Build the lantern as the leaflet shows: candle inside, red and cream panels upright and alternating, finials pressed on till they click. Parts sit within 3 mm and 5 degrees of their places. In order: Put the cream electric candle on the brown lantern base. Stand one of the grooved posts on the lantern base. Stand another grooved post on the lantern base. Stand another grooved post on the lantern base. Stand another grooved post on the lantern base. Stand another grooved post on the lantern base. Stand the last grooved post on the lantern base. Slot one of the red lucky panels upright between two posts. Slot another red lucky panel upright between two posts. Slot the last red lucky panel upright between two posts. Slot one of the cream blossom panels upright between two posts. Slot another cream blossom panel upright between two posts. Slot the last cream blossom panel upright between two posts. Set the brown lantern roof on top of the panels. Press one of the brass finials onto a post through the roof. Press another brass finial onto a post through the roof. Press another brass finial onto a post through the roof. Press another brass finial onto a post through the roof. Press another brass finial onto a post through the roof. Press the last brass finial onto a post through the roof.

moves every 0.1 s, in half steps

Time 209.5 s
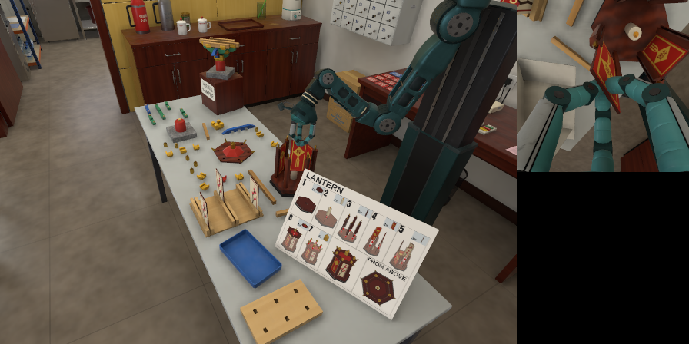C539 R544661493498600497586503550000t500495652i510506651m494504652e617633492

R500572500
R500568500
R500562500
R500554500
R501544498
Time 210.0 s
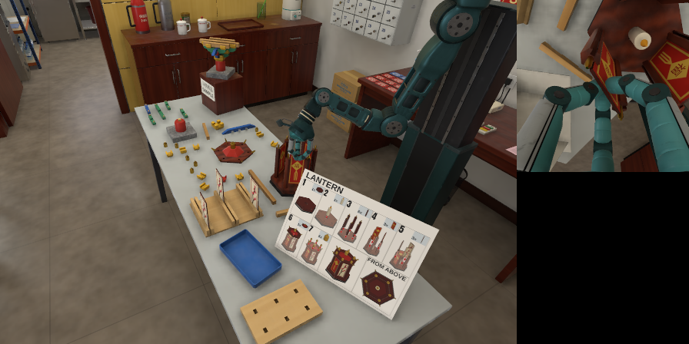C539 R544677493498600497586503550000t500495652i510506651m494504652e623635491

R500532500
R500522500
hold
R500504500
hold
hold
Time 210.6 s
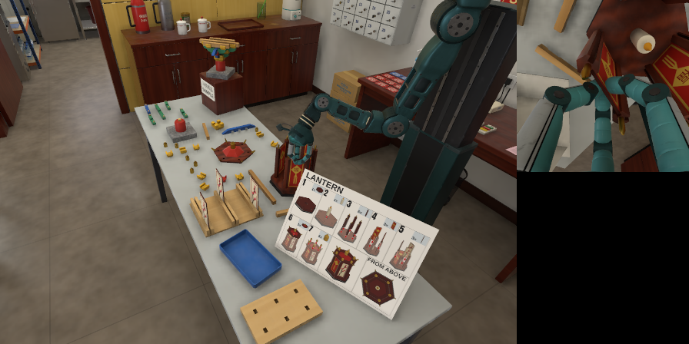C539 R544681493498600497586504550000t500495652i510506651m494504652e624635490

R500500500t500511494i487493493m513492492
Rt500501500i499500500m501500500
R500498500t500499500i501500500m499500500
R500496500t500499499i501501499m499501499
R500484500t500498499i501500499m499501499
R498466499t500498499i501501499m498501499
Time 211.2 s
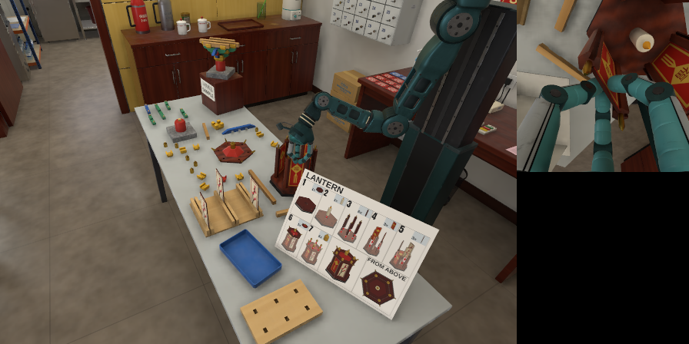C539 R544679493498600497586503550006t500492652i513508651m491505652e624635491

R498444499t500489500i508504500m493504500
R493432496t500483500i513507501m488507501
R473438486502500499500t500481500i516509501m485509501
R450458473t500486500i512507501m487507500
R417482455503502497500i506503500m492505500
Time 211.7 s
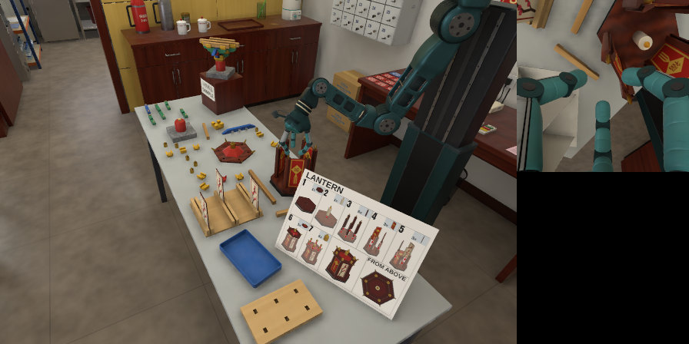C539 R537665489498600498586502550045t500470652i529517652m475514652e616633491

R396502441503502497500i501500500
R385518431503502497500i498499500
R387530430501504498500i497498500
R401534434499504502500i498499500
R417530442501504502500
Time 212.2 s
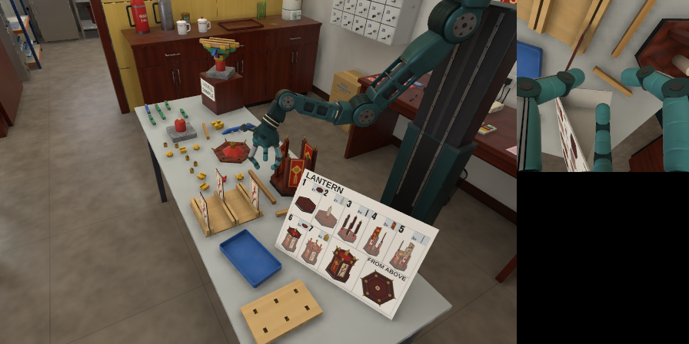C539 R510671472501600500588499548046t500468652i527516652m473516652e592621485

R441520458501504504500
R464512475
R486508490
R494502498
hold
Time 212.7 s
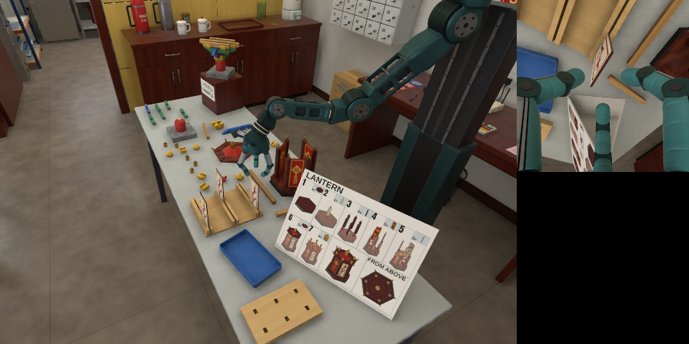C539 R503674467500600500589500547046t500468652i527516652m473516652e585615482

hold
R502512501t500502500i498499500m502499500
R502526501t500504500i496498500m504498500
R502546501t500504500
R500556500t500504500i496498500m504498500
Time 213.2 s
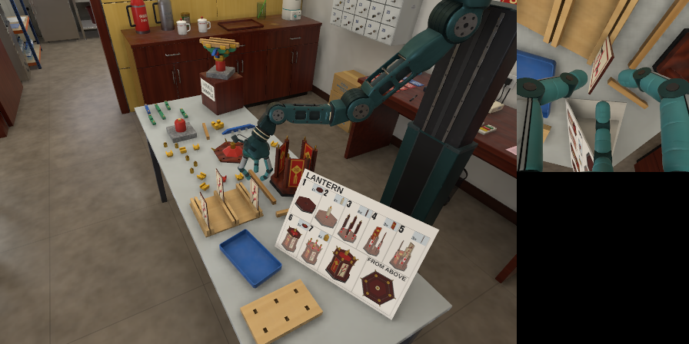C539 R503680467500600500589500547039t500472652i524514652m476514652e585615482

R500550500t500504500i496498500m504498500
R500536500t500504500i496498500m504498500
R500520500t500504500i496498500m504498500
R500512500t500504500i496498500m504498500
Rt500504500i496498500m504498500
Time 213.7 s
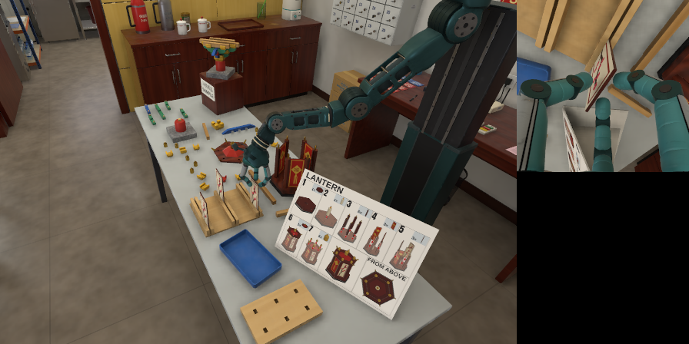C539 R503687467500600500589500546026t500479652i519511652m482511652e583614482

Rt500504500i496498500m504498500
Rt500504500i496498500m504498500
Rt500504500i496498500m504498500
Rt500504500i496498500m504498500
Rt500504500i496498500m504497500
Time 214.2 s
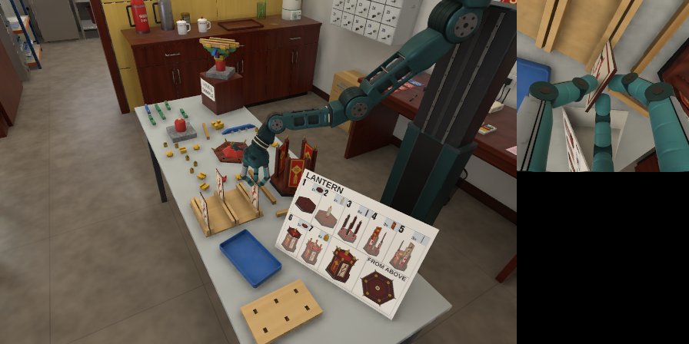C539 R503687467500600500589500546013t500485652i513508652m487507653e583614482

Rt500504500i496498500m504497500
Rt500504500i496498500m505497500
Rt500504500i496497500m505497500
Rt500499500i495497500m500500499
Ri495497499
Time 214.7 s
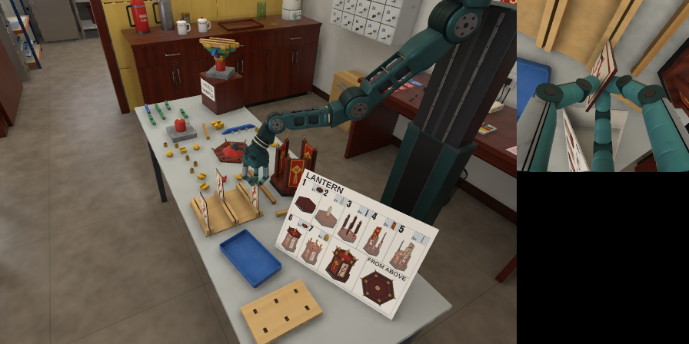C539 R503687467500600500589500546006t500486653i508505653m491505653e583614482

Rt500503499i498499499m503498499
Rt500512495i490494494m513492494
Rt500520490i482489486m522487486
Rt500523486i475485480m526485480
Ri477486481m524486481
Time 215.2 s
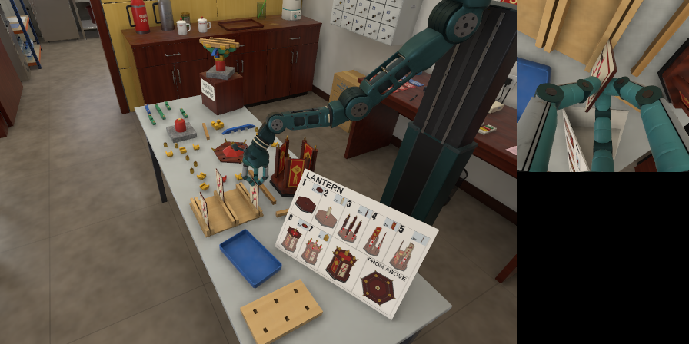C539 R503687467500600500589500546000t500489652i506503652m494503652e583614482

R500496500
R500482500i478486482
R500462500i478486482m523486481
R501434502
R506412508i478486482m523485481
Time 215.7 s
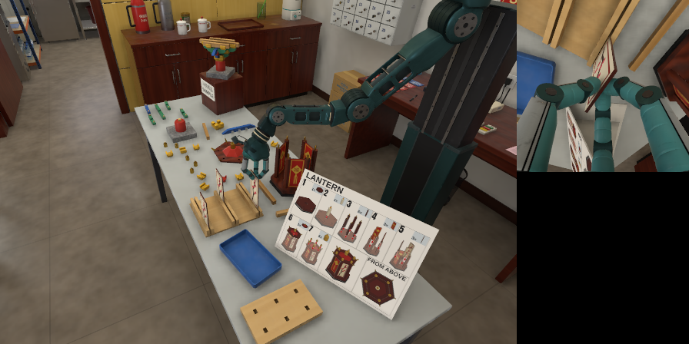C539 R503677468499600500589501547000t500489652i506503652m495503651e585615482

R521398527499498498500i478486482m523485481
R535394550i476486481m523485481
R551394569m523485481
R561396578m523485481
R568402582499498498500m523485481
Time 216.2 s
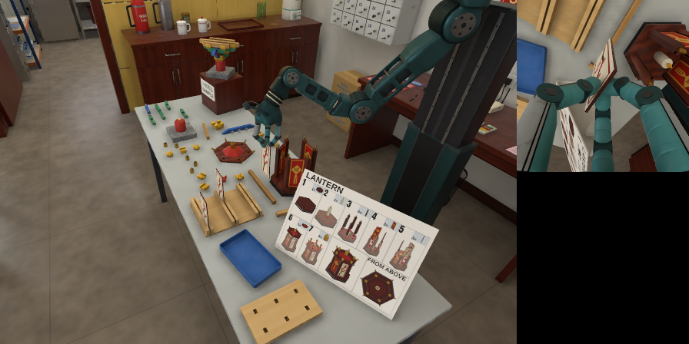C539 R515651482499600499588501547000t500489652i506503651m495503651e590620488

R569406585498498499500m523485481
R568416582m523485481
R562428574500500500500m523485481
R550454558502500501500m523484481
R536482542m522484481
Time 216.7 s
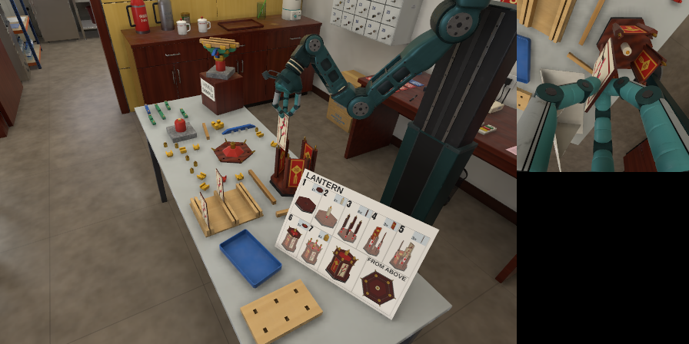C539 R530633501497600499588503548000t500489652i506503651m495503652e593621498

R520510523500500500500m522484481
R508524509m522484481
R501520502501500498500m522484481
Rm522484481
Rm522484481
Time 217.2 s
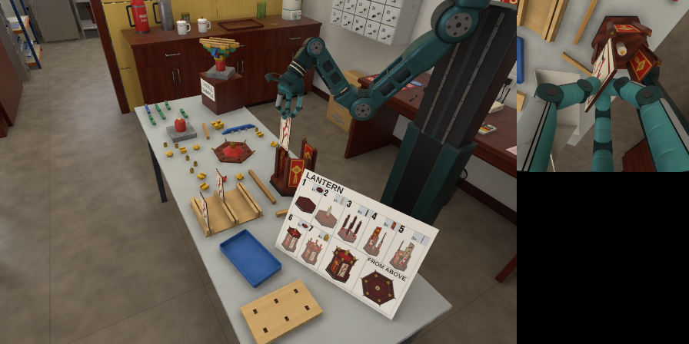C539 R532637503498600499588503548000t500489652i506503651m495503651e596623499

Rm522484481
R500502500m522484481
R502510501m522483481
R502520499m522483481
R501526498m522483481
R500526500t501522487m522483481
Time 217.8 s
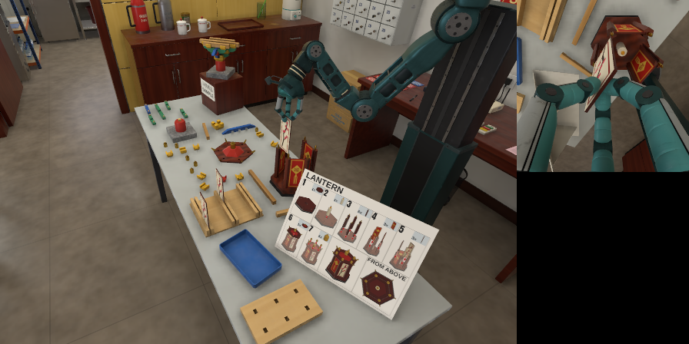C539 R532640502498600499588503548000t500489652i506503651m495503651e598624498

R500522500t501522487m522483481
R500516500t501522487m522483481
R500510500t501522487m522483481
R500508500t501522487m522483481
R500506500t501522487m521483481
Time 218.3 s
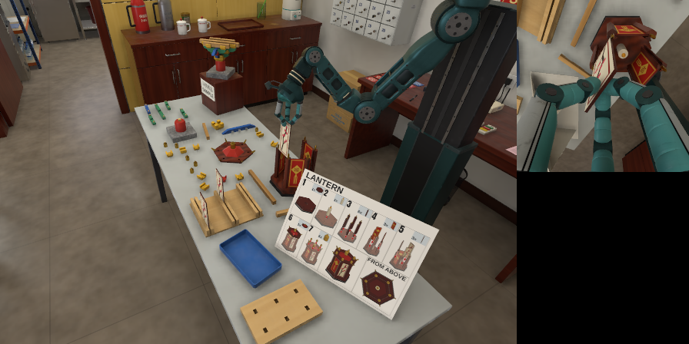C539 R532644503498600499588503548000t500489652i506503651m495503652e600626498

Rt501522487m521482481
Rt501522487m521482481
Rt501522487m521482481
R500502500t501522487m521482481
R500510500t501522487m521482481
R500524500t501522487m521482481
